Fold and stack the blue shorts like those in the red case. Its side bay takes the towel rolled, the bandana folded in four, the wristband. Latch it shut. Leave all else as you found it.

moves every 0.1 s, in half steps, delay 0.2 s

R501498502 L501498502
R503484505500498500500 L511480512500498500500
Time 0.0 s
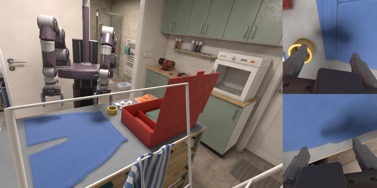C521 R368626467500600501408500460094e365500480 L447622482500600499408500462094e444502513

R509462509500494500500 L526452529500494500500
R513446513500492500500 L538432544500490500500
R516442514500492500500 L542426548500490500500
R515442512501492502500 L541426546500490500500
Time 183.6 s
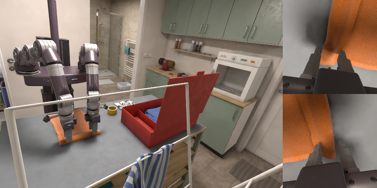C521 R416644413500600500562500421038e384528437 L444643434500600500438500579037e428529472

hold
R496502502500500500506 L498502501500500500506
R497504504500500500508 L498504501500500500509
R497508504 L500506500
R498510501 L500508500
R498510501 L499510503
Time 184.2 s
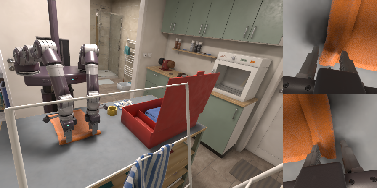C521 R416644414500600500562500421046e384529437 L444644434500600500438500579046e428530471

R498510501 L499512503
R499510503 L499512503
R501510502 L498510501
R500510500 L498510501
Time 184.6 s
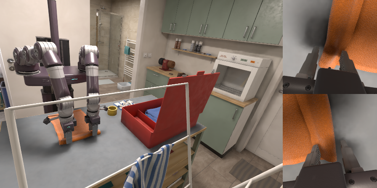C521 R415647414500600500562500421046e384531437 L444646434500600500438500579046e428532471

R498510501 L498508501
R498508501 L499508503
R499506503500500500496 L499506503500500500495
R497504504497500499500 L497504504497500499500
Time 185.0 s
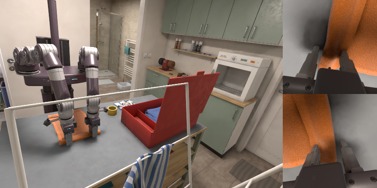C521 R416650414500600500562500421045e385533437 L444649434500600500438500579046e428534470

R496502504496500497492 L496502504496500497491
R496502504496500496500 L496500506496500496500
R496502504496500496495 L496500504496500496495
R495502507496500496500 L495500507496500496500
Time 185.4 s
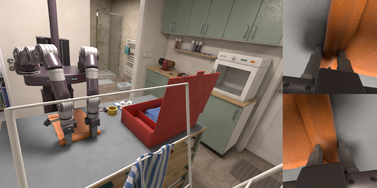C521 R415650414501600499562499421036e385533437 L444650435500600499438501579036e428534470

R494502505494500496495 L496502506496500496495
R495502507494500496500 L495502507496500497500
R495502507496500496495 L495500507496500497496
R495502507496500497500 L493500508496500496500
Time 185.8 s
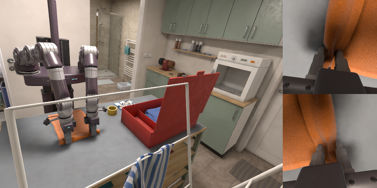C521 R415650415503600496561494421026e385531438 L443649435504600495438506578026e427532471

R495502507496500497500 L495502507496500496500
hold
hold
hold
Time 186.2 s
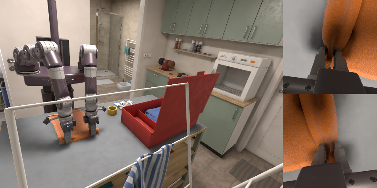C521 R414650416506600492561490421021e385530438 L443649436506599492438510578021e426530471

R494504505497500499496 L496502506500500500496
R493504508497500499490 L496502509499500498490
R493502508 L494500510
R495504507500500500494 L495502507499500498494
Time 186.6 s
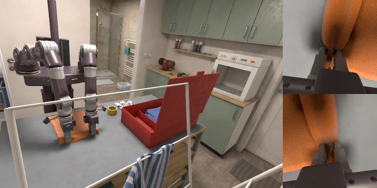C521 R414650416507599491561489422018e385529439 L442649436506599492438511578018e426530471

R493504508499500498494 L495502507499500498494
R491506509 L495502507
L495502507500502500500
R493506508
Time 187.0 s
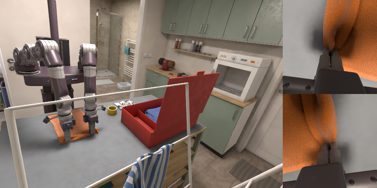C521 R414649416508599490561487422006e385529439 L442649437508599490438513578006e426529471

R493506508499500503500 L496502506499500498500
R493506508498500501500
R490502507497500499500 L496498509499500498500
R488498508496500497500 L494494510496500497500
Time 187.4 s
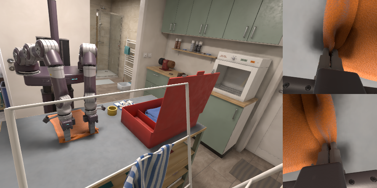C521 R413649417509599489561486422006e385528439 L441649437508599489439514578006e425529471

R491494509494500496490 L494490510495500494500
R492490511494498496500 L494488510493500495500
R493488513493498495500 L493486508492500493500
R491488513492500493500 L492488511492500493500
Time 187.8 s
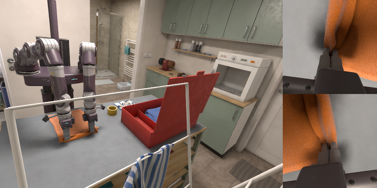C521 R412649418511598486560482422006e385527440 L441648439511598487439517578006e424527472

R488490515491500491500 L490490512491500491500
R486494516491500491500 L489492514489500492500
R485496514489500492500e460514536 L489494514489500492500e487508531
R487498513490500494500 L489498514489498492500
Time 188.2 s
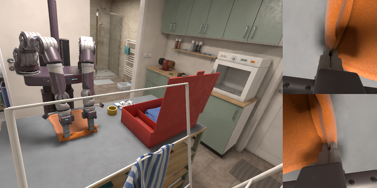C521 R411646419516597480560475424005e379526446 L440646440516597480441525576006e420527479

R490500512490500494500 L490498512489500492500
R490500512489500492500 L490498512491500491500
R489500510489500492500 L491500513492500493500
R489502510492500493500 L494502510492500493500
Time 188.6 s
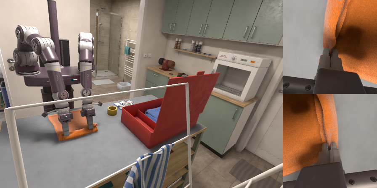C521 R409645422521594473558466426005e371529454 L438645442521594472442535574006e415529488

R493504508493500495500 L496504509493500495500
R495504507493500495500 L496504506493500495500
L497500504
hold
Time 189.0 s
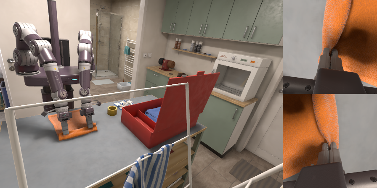C521 R408646424526591467556458429005e363533460 L436645444525591467444542572006e411533496

hold
hold
hold
R496498502499500498500 L497498504499500498500
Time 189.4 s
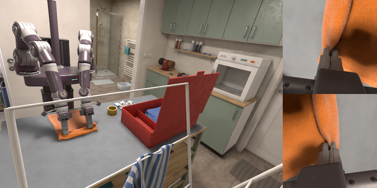C521 R407646424527590465556456430005e362534461 L436645444527590465445544571006e410534499

R496498504496500496500e499500503 L496498506496500496500e495502503
R494500505493502495500e503500505 L496500506493500495500e496498500
R495500507493502495500e504500504 L495500507493500495500e497498495
R495500507492500493500e504500504 L495500507492500493500e496500496
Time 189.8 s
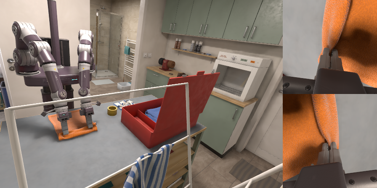C521 R407646424528589464555455430005e361534462 L436645445528589464445545570006e409534499

R495500507490500494500e504502504 L494500505489500492500
R493502508489500492500e502508508 L492502506489500492500
R493500508491500491500e502504508 L493498508490500494500e493502495
R494500510491500491500e504506507 L495498507492500493500e495502494
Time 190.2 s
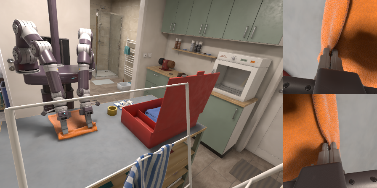C521 R406647425531586459553449433005e362534463 L435646446532586459447552568006e408534499

R495502507492500493500e505508506 L494502505492500493500
R495504507492500493500e504510507 L495504507492500493500
R496500506492500493500e504508507 L495500507492500493500
R495500507493500495500 L495500507493500495500
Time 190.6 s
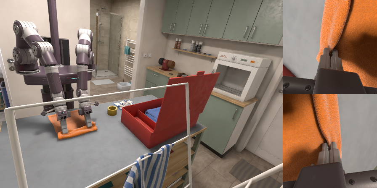C521 R405647427536581454550441436005e363535464 L434646447536581454450559564006e407535498

R496500504494500496500e506506504 L495502507494500496500
Re505504502
hold
hold
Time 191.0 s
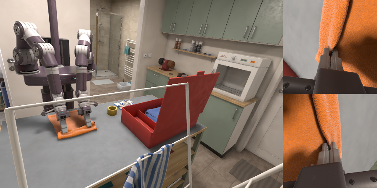C521 R404647428539577450547436439005e364536465 L433647449539577450452564561006e406536498

R499498503
R499498503499500498510 L498498501500500500506
R500498500499500498507e496502502 L500496500e502496490
R503496496500500500503e496502500 L501494497499500498506e504494485
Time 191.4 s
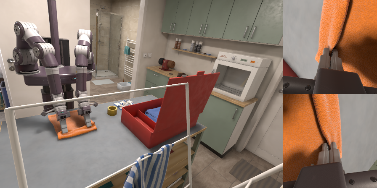C521 R404648428539577450547436439006e364537465 L433647449539577450453564561010e406537498

R503494496e496500500 L503494496e504494487
R501494497 L503494496500500500500e504494491
R496496504501500502500 L497496504501500502500e504492494
R492496511e501496502 L492496511504500503500e499492494
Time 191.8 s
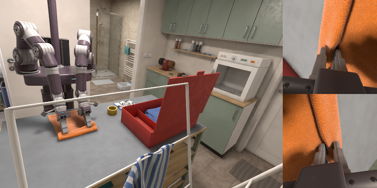C521 R405647427539577450547436439018e363537465 L433646448540577449453564560018e406536496

R489498514504500503500e499500503 L489498514504500503500e499490494
R488498515506500504500e496496500 L489498514504500504503e499490494
R488498513506500504503 L489498514504500504500
R490498512505500506504 L488498513506500504500
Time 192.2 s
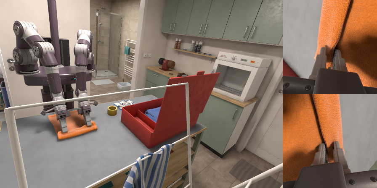C521 R403647429538578451548438438018e363535466 L432646450538579451452562562020e406534494

R492500511505500506500 L490500512507500505500
R494498510507500505503 L493498508507500505504
R496496506507500505500 L497496504507500505500
R497494504508500507504 L497494504508500507504
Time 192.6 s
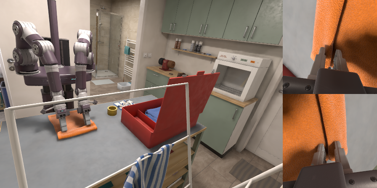C521 R401647432535582455551443435025e363533466 L430646452535582455449557565025e406532494

R496492502511500508500 L499492503509500509500
R498488501511500508505 L498488501511500508505
R498486501511500508500 L499486503511498508500
R498484501511500508505 L499484503511498508505
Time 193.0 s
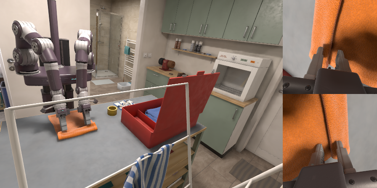C521 R401646432531587461553450432034e363530465 L430645452531587460447550568034e407529494

R498484501509500509500 L499486503511500508500
R499486503509500509503 L498486501511500508503
R501488502511500508500 L500488500512500510500
R500490500511500508504 L500490500512500510504
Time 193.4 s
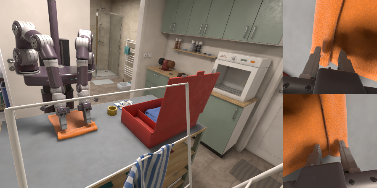C521 R401643432525591467556459428042e365525462 L430642453526591468444541572042e409524492

R499492498511500508500 L500492500511500508500
R501492497511500508503 L500492500509500509503
R502492499512500510500 L501494497509500509500
R504494498511500508503 L503494496511500508503
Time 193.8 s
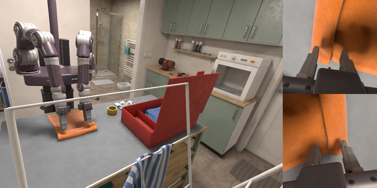C521 R401641432520595475558468425049e369521458 L430640452520595475441531575049e412520488

R504494496509500509500 L504494496511500508500
R505494493508500507503 L506494495510500506503
R505494493508500507500 L507492492508500507500
R506494495507500505500 L504494494507500505500
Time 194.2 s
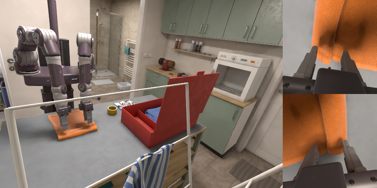C521 R402640431513598482560478423055e376517452 L431639451513598483440522577055e416517481

R504496498505500502500 L501496497504500504500
hold
R500496500500500500500 Le499504507
Le496504511
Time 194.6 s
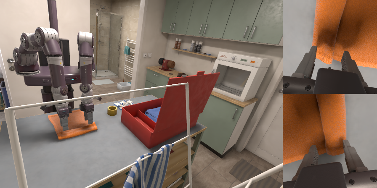C521 R403639430510599487561484422055e381515447 L432639450509599488439515578055e420515475

Le496506513
L500500500e493508517
Le493510521
Le490510525
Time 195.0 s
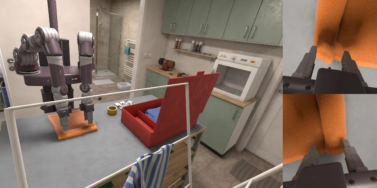C521 R403639430510599487561484422055e382515446 L432638450510599487439516578055e420514475

Le488512530
Le486516538
Le483520547
L497500504e481522552
Le481522552
Le481522552
Re489506505 Le481522552
Re486506507 Le481522552
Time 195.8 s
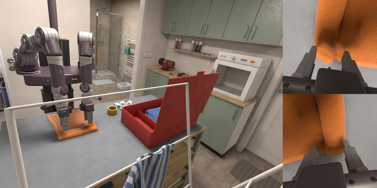C521 R403639429510599487561484422055e382515446 L432638450510599487439516578055e420514475

Re484508508 Le481522552
Re481508512 Le481522552
Re478510513 Le481522552
Re472512516 Le481522552
Re467514519 Le481522552
Re461518524 Le481522552
R498498501500500500503e455520527 L497500504501500502503e483520551
R501498497501500502500e462516519 L500498500504500503500e488518539
R504498494504500504500e473514509 L501498497507500505500e495516530
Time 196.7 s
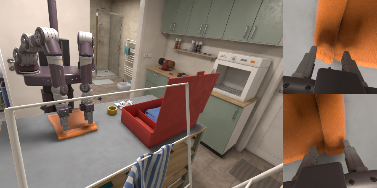C521 R403639429510599487561484422055e382515447 L432638450510599487439516578055e420514475

R504496494508500507500 L504498496511500508500
R504496496512500510500 L505498493512500510500
R504502496509500509500e481518503 L505500493513500509500e500518522
R508500494508500507503e471522508 L503498492512500510503e496522529
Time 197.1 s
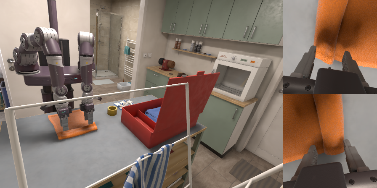C521 R404638428509599489561486422058e382514445 L432638450508599488439515578058e421514474

hold
L490488498504502509500
hold
hold
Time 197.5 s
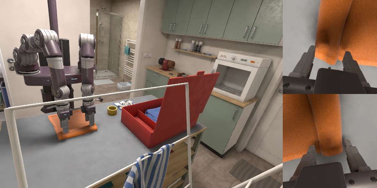C521 R405640427504600493561492421061e381517445 L434639448505600494438508578061e422516475

hold
Le502500499
hold
hold
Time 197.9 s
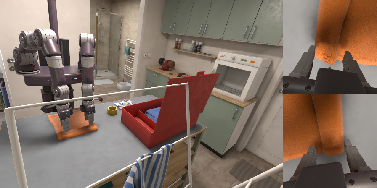C521 R405639427504600494561493421061e380517446 L434638448504600495439507579061e422516475

R498498501
R500498500500500500504 L498498501500500500504
R502502499503500501500 L500502500501500502500
R501506497503500501506 L501506497501500502505
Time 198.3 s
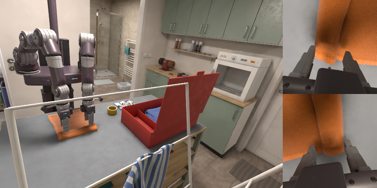C521 R405639428504600494561493421061e380517445 L433638448504600495439507579061e422516475

R503510496504500503500 L504510496504500503500
R504512496504500503504 L504512496504500503504
R504514496504500503500 L504514496504500503500
R503514496504500503500 L503514496504500503500
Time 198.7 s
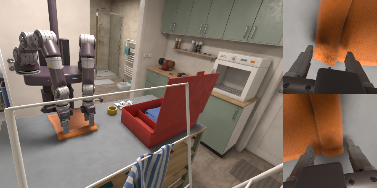C521 R405640427503600496561495421070e381518444 L434640447503600496439505579070e423518474

R501516497504500503500 L501516497
R502518499504500503500 L500518500502500504500
R500518500 L500518500504500503500
R500518500503500501500 L501518502504500503500
